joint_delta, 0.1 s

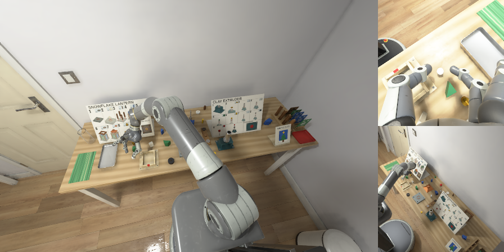R joints -20 69 15 65 1 73 -54, 549 427 862, -43 38 -82, 67 75 0, 42, tips 0 -34 176, 30 125 157, 0 32 178, -30 124 157. Torso joints 833. Camera 15 140 1697, 62 -14 -77, -22 -98 0

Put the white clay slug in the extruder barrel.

R501518500491502491497497t500502500i500499501m500497500r500500500
